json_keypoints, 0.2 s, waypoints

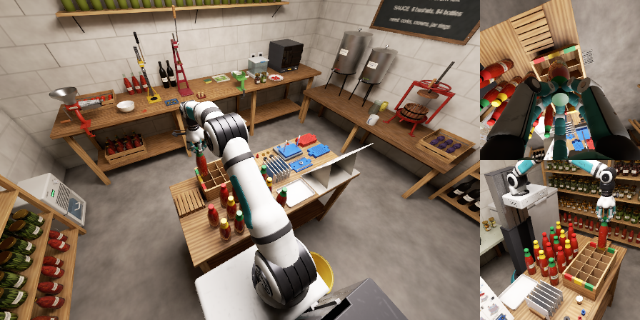R 757 10 356, 3 0 -100, 30 -95 1, 21, tips 0 -18 146, 17 -6 146, 11 15 146, -11 15 146, -18 -5 146. Base. Camera 16 149 1010, 61 -33 -72, -47 -88 0
{"arm": {"points": [753.5, 9.9, 475.7, 751.4, 29.3, 355.6, 763.5, -9.6, 356.0], "thumb": [0.0, -18.2, 146.0], "index": [17.4, -6.1, 146.0], "middle": [11.3, 14.7, 146.0], "ring": [-10.7, 15.0, 145.7], "little": [-17.6, -5.2, 146.2]}, "base": [0.0, 0.0, 0.000]}

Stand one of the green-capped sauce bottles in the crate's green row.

{"arm": {"points": [806.6, 1.9, 480.7, 808.6, 14.2, 360.7, 816.3, -10.6, 361.1], "thumb": [0.0, 5.1, 130.6], "index": [-14.4, 4.9, 121.1], "middle": [-9.5, -12.2, 120.2], "ring": [8.4, -12.7, 120.9], "little": [16.2, 4.8, 120.3]}}
